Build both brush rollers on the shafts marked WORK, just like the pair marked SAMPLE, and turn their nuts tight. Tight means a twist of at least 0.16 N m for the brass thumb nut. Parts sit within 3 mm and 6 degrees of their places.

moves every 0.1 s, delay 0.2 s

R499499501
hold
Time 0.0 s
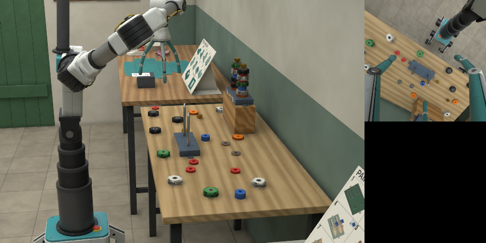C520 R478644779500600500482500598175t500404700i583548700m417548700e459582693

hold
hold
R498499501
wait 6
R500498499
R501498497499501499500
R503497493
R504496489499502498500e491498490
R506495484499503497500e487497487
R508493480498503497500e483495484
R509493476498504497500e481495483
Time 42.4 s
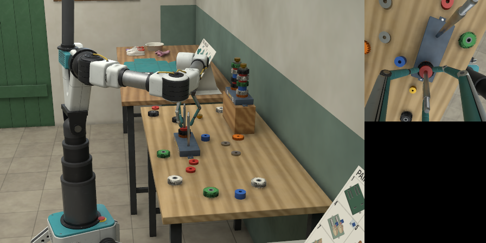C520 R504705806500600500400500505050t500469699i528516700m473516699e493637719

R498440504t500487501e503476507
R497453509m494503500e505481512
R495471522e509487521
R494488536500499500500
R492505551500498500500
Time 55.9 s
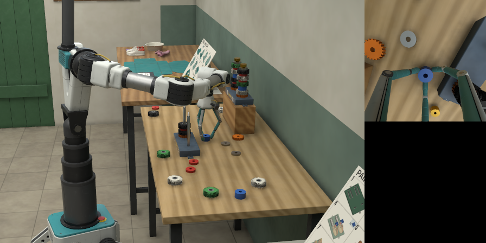C520 R528727813500600500400500495037t500476700i523513700m479513700e497646729

R498493500t500512496i486492495m516491495
R498484500t500519494i478487492m524487491
R497468500t500519494i477486491m526486490
R494453499500501500500t500512497i484491495m518489494
R491439499500502500500
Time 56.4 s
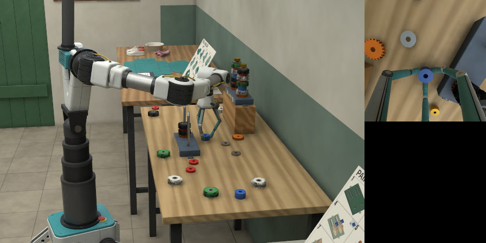C520 R528725813500600500400500495033t500479699i521512699m480513699e497645729

R487431497499503500500e500472494
R483426497499504500500
R480426496499504500500
R477428495500504500500
R474431494500504500500i483492495
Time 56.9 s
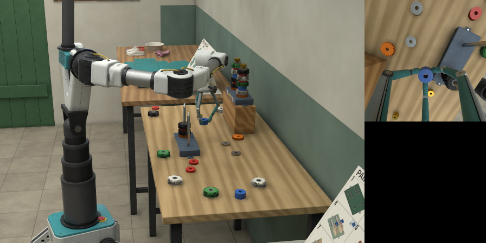C520 R523698811500600500400500499033t500478699i521512699m480512699e497635727

R471442493500504500500
R468454492t500513496i482491494m519488493
R464472491499503501500
R462485491t500512497i484492495m518489494
R466495492
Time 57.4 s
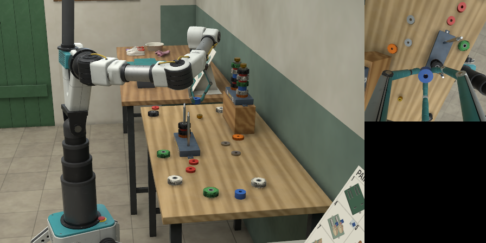C520 R514678809501600501400501504033t500479699i521512699m480512699e495627724

R473500494
R483501496
hold
hold
hold
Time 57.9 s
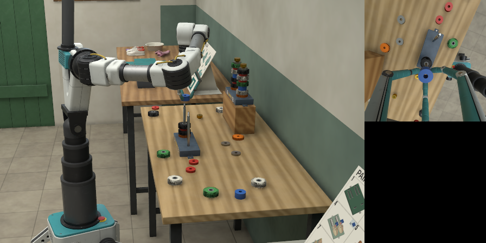C520 R503676806500600500400500505033t500478699i521512699m480512699e494627721

R498499501
hold
R499500501
R500505501e498499496
R500510501t500511497m519490493e498503495
R500517501e497504493
R499522501e498510494
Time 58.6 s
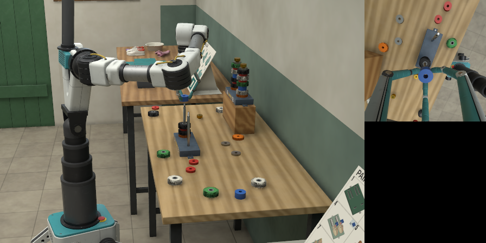C520 R503677806500600500400500505033t500478699i521512699m480512699e494627721

R499527501
R499532500
R499539500
R498543500
R498542501i483493494
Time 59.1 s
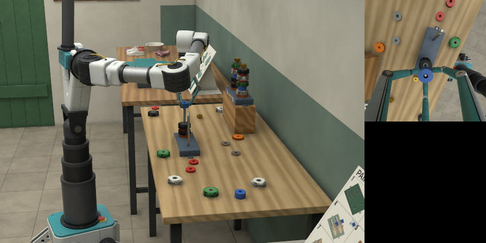C520 R503688806500600500400500505033t500478699i521512699m480513699e493632720

R498537501
R499527501
R499518500
R499509500
hold
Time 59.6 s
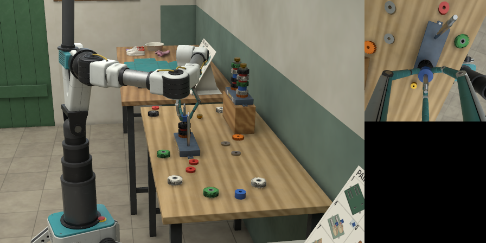C520 R503702806500600500400500505033t500478699i521512699m480512699e493637719

hold
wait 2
R498498501t500506499i491496498m510494497
R498497501t500499500i500500501m500500501
Ri501500500m499501500
R499496501t500499500i501501500m499501500
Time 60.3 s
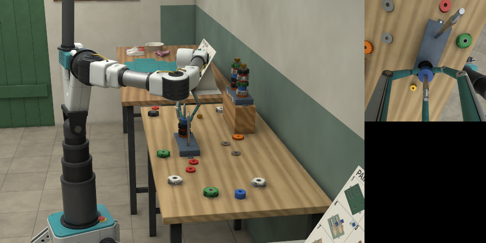C520 R503704806500600500400500505035t500478699i522513699m479513700e493638719

R499491501t500498500i501501499m499501499
R499482501t500497500i502502500m498501500
R499466500t500491500i507504500m493504500
R499452500t500486500i512507500m489506500e500480500
R499443499t500483500i515508500m486508500
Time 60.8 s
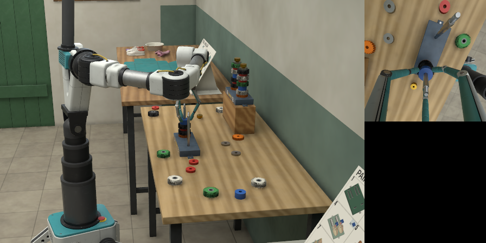C520 R503698806500600500400500505050t500469699i527516699m473516700e493636719

R501443496t500485500i514507500m486507500
R507451487i508504500
R515461475
R524475461
R531486450
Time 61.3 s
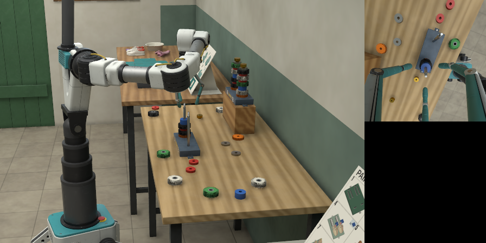C520 R505680803500600500400500505085t500451699i543524699m457524700e492628718

R536497442
R539506438
R540512436t500499500
R539516436
R539519437
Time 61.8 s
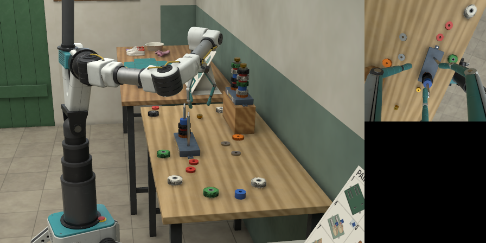C520 R519679781499600500400499505085t500451699i543524699m457525700e483630704

R539521438e476504473
R539523438
R539524438
R538525439
R538526439
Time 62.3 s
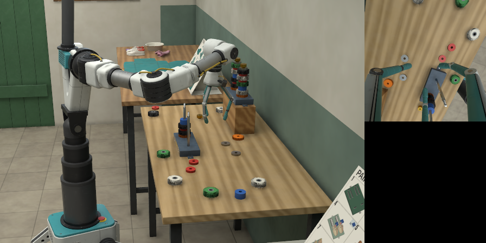C520 R537688754499600500400499505086t500451699i543524699m457525700e475632694

R538525439
R538525438
R539525438
R539525438
R539525439
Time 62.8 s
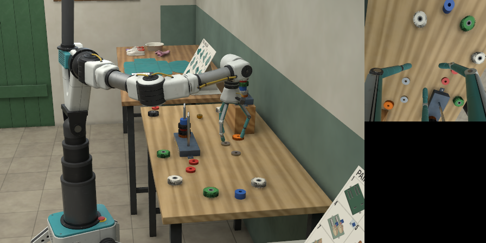C520 R551698732499600501400499505086t500451699i543524699m457525700e472634691

R538526439
R537527440
R535528443
R530528450
R524527460
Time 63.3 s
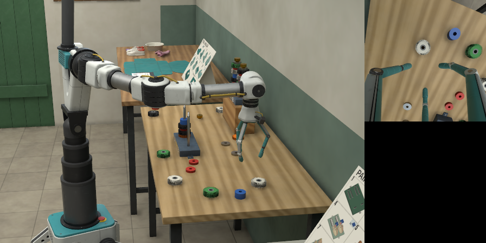C520 R567709708499600501400499505086t500451699i543524699m457525700e478637697

R516523473
R509517484
R503510493
R500504498
hold
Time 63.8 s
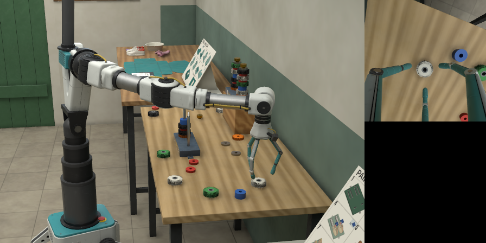C520 R574718697499600500400499505086t500451699i543524699m457525700e484640705

hold
hold
hold
R497504502t500503500i497499500m502499500
R497510503t500505500i495498500m504498500
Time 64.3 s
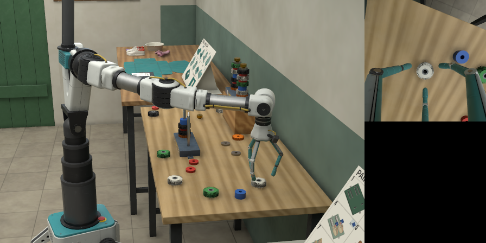C520 R574719697500600500400500505086t500451699i543524699m457525700e484640705

R497517504t500505500m504498500
R498520504t500505500i496497500m504498500
R498518503t500504500i496498500m504497500
R498513502t500503500i496497500m505497500
R498507501t500510499i488493498m513493498
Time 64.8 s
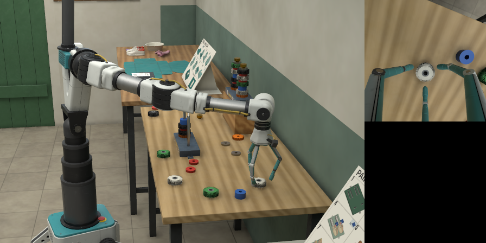C520 R574725697499600500400499505072t500458699i536521699m463522700e484643706

Rt500502500i497498500m503498500
Rt500498501i503502501m497502501
Rt500495501i507504501m494504501
Ri504502500m497502500
Ri501501500
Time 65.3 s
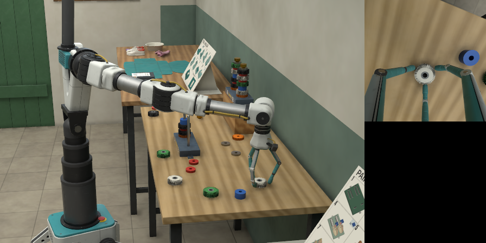C520 R574727697500600500400500505066t500460700i534520699m466520700e484644706

R497498501t500503500i497499500m503498500
R497499501t500509500i492496500m508495500
Rt500503500i497498500m503498500
Rt500509498i489493498m511494497
Rt500516496i480488495m520488494
Rt500521495i475485493m525485493
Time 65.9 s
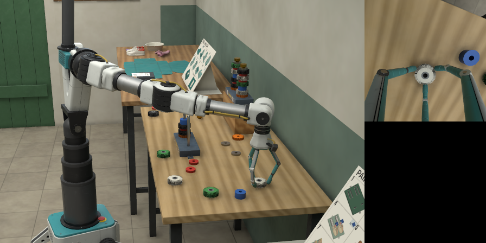C520 R574728697500600500400500505056t500465700i530517699m470517700e484644706

R498497501m524486493
R498491501
R497484503
R493474508
R487467516
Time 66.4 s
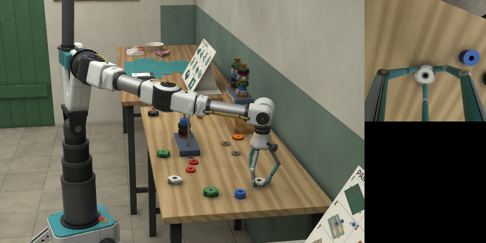C520 R574727697500600500400500505050t500468699i528516699m473516699e484643706

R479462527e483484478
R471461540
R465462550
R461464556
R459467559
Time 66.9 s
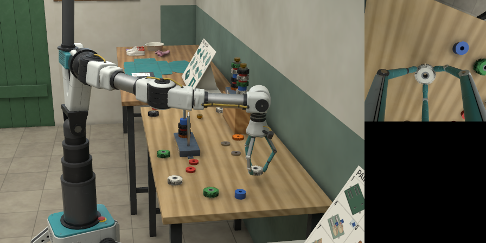C520 R569714706501600499400501505050t500468699i528516699m473516699e477637696

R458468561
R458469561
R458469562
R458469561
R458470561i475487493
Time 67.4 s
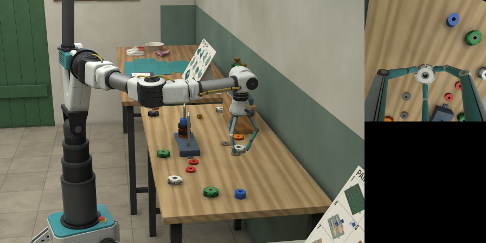C520 R553702729501600499400501505050t500468699i528516699m473516699e472635691

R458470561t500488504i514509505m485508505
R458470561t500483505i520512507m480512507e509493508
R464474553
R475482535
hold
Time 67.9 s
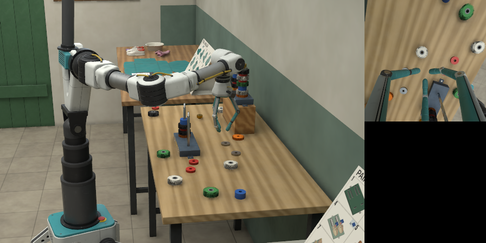C520 R536690755501600500400501505044t500471699i524514699m476514699e474633693

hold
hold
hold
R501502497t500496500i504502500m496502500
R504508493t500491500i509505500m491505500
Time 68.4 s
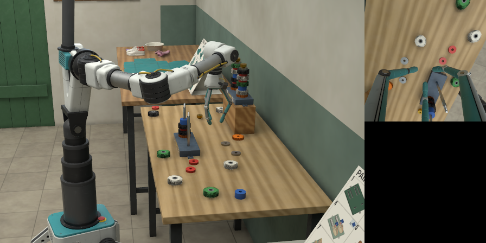C520 R533688759500600500400500505046t500470699i525515700m475515699e475632694

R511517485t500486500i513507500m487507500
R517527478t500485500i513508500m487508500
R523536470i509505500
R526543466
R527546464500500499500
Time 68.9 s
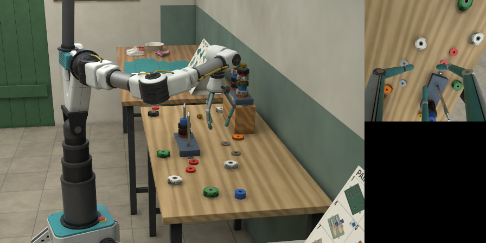C520 R537693755499600500400499505081t500453699i540523700m460523699e474634693

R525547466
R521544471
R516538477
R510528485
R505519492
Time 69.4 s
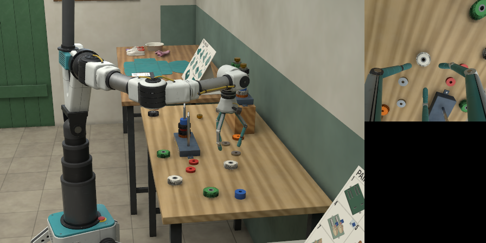C520 R548713741499600500400499505085t500450699i543525700m458525699e473638692

R501510497
hold
hold
hold
hold
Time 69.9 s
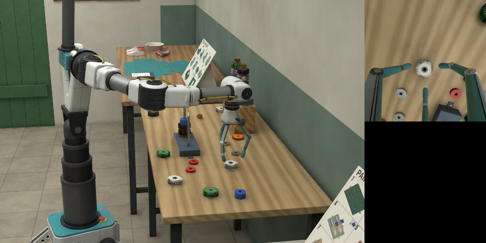C520 R550718739500600500400500505085t500450699i543525700m458525699e473639692

R500505500t500505500i496498500m504497500
R502511499
R502518498t500505500i496497500m504497500
R502522499t500505500i496497500m504498500
R500519500t500503500
R499514500t500509499i488494498m512493499
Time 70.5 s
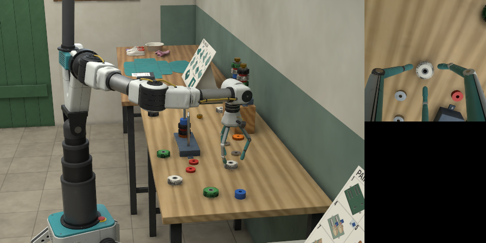C520 R550722738500600500400500506075t500456699i538522700m462522699e474640693

R499508500t500502500i497499500m502499500
Rt500499500i502501500m498501500
Rm495503501
hold
hold
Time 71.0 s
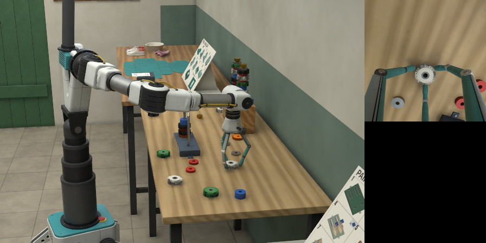C520 R551727738500600500400500505065t500461699i534519699m466519699e474641693

Rt500502500i498499500m503498500
R499499501t500508501i493496501m508496500
Rt500502500i497499500m503498499
Rt500509499i489494498m511494498
Rt500504500i497498500m504498500
Rt500500501i499500500m500500501
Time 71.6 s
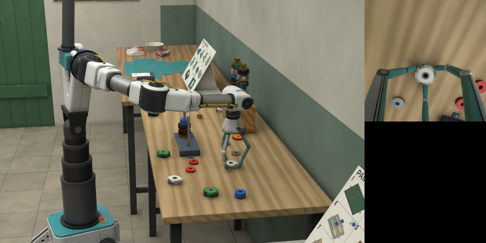C520 R551728738500600500400500505057t500465699i530518699m470517699e474641693

R498492500t500507498i490494498m509494498
R497485501t500515496i480489495m519489495
R495473506t500519494i475486492m525486491
R490463512t500518495m525486492
R483455523t500517496i476485492
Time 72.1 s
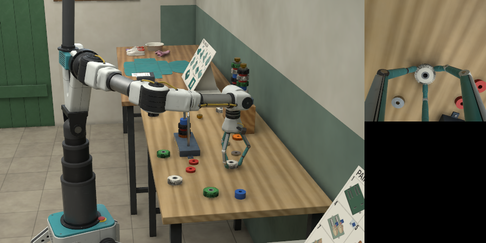C520 R551725738500600500400500505051t500468699i528517699m473516699e474640693

R476450532m524485492e501486500
R471448540e503486502
R468449544e504489504
R466450547e507491507
R464452548
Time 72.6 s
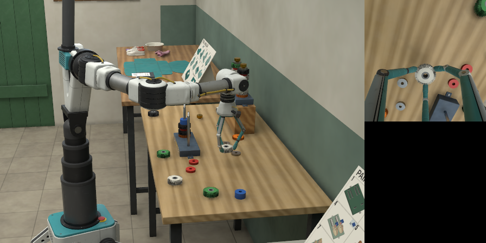C520 R544708748501600500400501505050t500469698i528516699m473516699e473636692

R463454550
R463456551
R462459552i475486492
R461462554
R459467555e521489526
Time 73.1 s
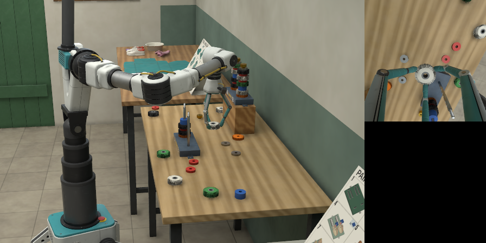C520 R530690767501600500400501505050t500469698i528516699m473516699e478632698

R459471557e522488529
R458477558
R458482557
R460488554
R464492548
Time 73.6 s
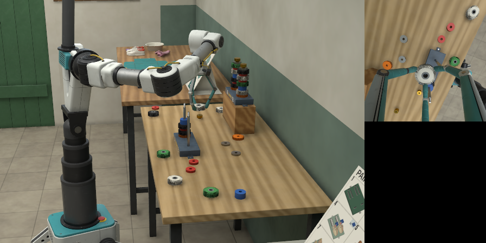C520 R515679789501600500400501505050t500469698i528516699m473516699e488628710

R472495537
R480497526
R488498515
hold
hold
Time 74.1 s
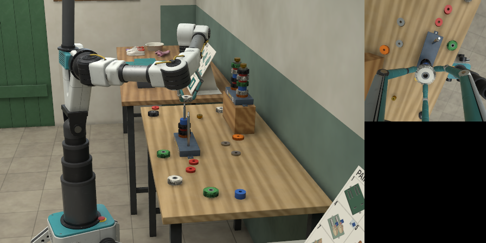C520 R504677805500600500400500506050t500469698i528516699m473516699e494627721

hold
hold
R499504501
R499510501
R498516501
R498520500
